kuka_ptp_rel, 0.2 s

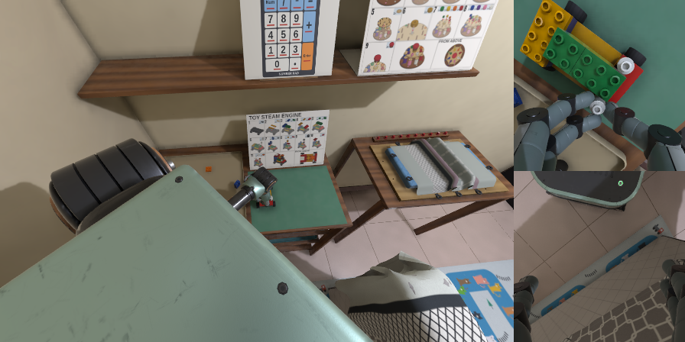R joints -29 11 64 16 -36 -23, 103 -331 688, 0 0 -100, 97 26 0, 126, tips 0 -75 146, 12 74 147, -12 74 147. L joints -7 7 92 -1 -81 83, 393 306 877, 8 13 -99, -13 -98 -14, 3, tips 0 11 145, 12 -13 146, -12 -5 143. Torso joints 935. Base. Head 44 56. Camera 102 49 1685, 40 39 -83, 69 -72 0

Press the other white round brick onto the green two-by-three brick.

L: PTP_REL {A1 0.36, A2 0.16, A3 -0.12, A4 0.14, A5 -0.35, A6 0.45}
L: GRIP(0.0)
